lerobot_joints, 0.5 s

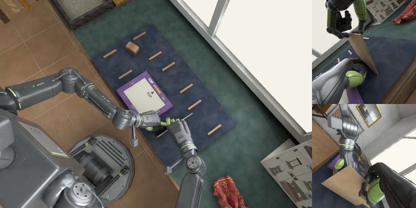R joints 31 81 -42 105 141 -39 -89, 454 -284 130, 39 34 -86, 27 85 45, 0, tips 18 38 102, 19 59 103, 7 44 68, -10 40 60, -21 40 54. L joints 59 -4 -88 88 23 -66 66, 414 -215 16, 4 -16 -99, -83 54 -12, 0, tips 33 -78 94, 30 -110 121, 5 -40 64, -10 -38 58, -22 -38 54. Torso joints 414. Base. Camera 259 -359 1042, 23 20 -95, 64 -77 -1
{"right_j1.pos": 30.7, "right_j2.pos": 80.6, "right_j3.pos": -42.4, "right_j4.pos": 104.9, "right_j5.pos": 141.0, "right_j6.pos": -38.9, "right_j7.pos": -88.5, "right_grip.pos": 0, "right_thumb_x.pos": 18.3, "right_thumb_y.pos": 37.8, "right_thumb_z.pos": 102.2, "right_index_x.pos": 18.9, "right_index_y.pos": 58.8, "right_index_z.pos": 102.7, "right_middle_x.pos": 6.5, "right_middle_y.pos": 43.7, "right_middle_z.pos": 67.9, "right_ring_x.pos": -9.8, "right_ring_y.pos": 40.2, "right_ring_z.pos": 60.1, "right_little_x.pos": -20.9, "right_little_y.pos": 39.9, "right_little_z.pos": 54.4, "left_j1.pos": 59.2, "left_j2.pos": -3.7, "left_j3.pos": -87.7, "left_j4.pos": 88.2, "left_j5.pos": 23.2, "left_j6.pos": -65.8, "left_j7.pos": 66.4, "left_grip.pos": 0, "left_thumb_x.pos": 32.9, "left_thumb_y.pos": -77.9, "left_thumb_z.pos": 94.4, "left_index_x.pos": 30.2, "left_index_y.pos": -109.8, "left_index_z.pos": 121.1, "left_middle_x.pos": 5.3, "left_middle_y.pos": -40.1, "left_middle_z.pos": 63.6, "left_ring_x.pos": -9.9, "left_ring_y.pos": -38.0, "left_ring_z.pos": 58.4, "left_little_x.pos": -21.8, "left_little_y.pos": -37.7, "left_little_z.pos": 54.5, "t1.pos": 414.1, "forward.pos": 0.0, "left.pos": 0.0, "turn_left.pos": 0.0}

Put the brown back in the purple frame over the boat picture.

{"right_j1.pos": 39.9, "right_j2.pos": 80.5, "right_j3.pos": -49.5, "right_j4.pos": 108.3, "right_j5.pos": 124.8, "right_j6.pos": -38.5, "right_j7.pos": -74.5, "right_grip.pos": 1, "right_thumb_x.pos": 17.5, "right_thumb_y.pos": 35.5, "right_thumb_z.pos": 106.4, "right_index_x.pos": 18.1, "right_index_y.pos": 57.1, "right_index_z.pos": 108.0, "right_middle_x.pos": 6.5, "right_middle_y.pos": 43.7, "right_middle_z.pos": 73.8, "right_ring_x.pos": -9.9, "right_ring_y.pos": 40.3, "right_ring_z.pos": 66.0, "right_little_x.pos": -20.9, "right_little_y.pos": 39.0, "right_little_z.pos": 59.1, "left_j1.pos": 61.2, "left_j2.pos": -2.3, "left_j3.pos": -85.8, "left_j4.pos": 91.5, "left_j5.pos": 26.3, "left_j6.pos": -68.5, "left_j7.pos": 65.0, "left_grip.pos": 0, "left_thumb_x.pos": 33.1, "left_thumb_y.pos": -78.4, "left_thumb_z.pos": 94.6, "left_index_x.pos": 30.2, "left_index_y.pos": -106.8, "left_index_z.pos": 122.1, "left_middle_x.pos": 5.3, "left_middle_y.pos": -40.2, "left_middle_z.pos": 63.5, "left_ring_x.pos": -10.0, "left_ring_y.pos": -38.1, "left_ring_z.pos": 58.3, "left_little_x.pos": -21.8, "left_little_y.pos": -37.3, "left_little_z.pos": 55.1, "t1.pos": 415.2, "forward.pos": 0.2, "left.pos": 0.0, "turn_left.pos": 0.0}
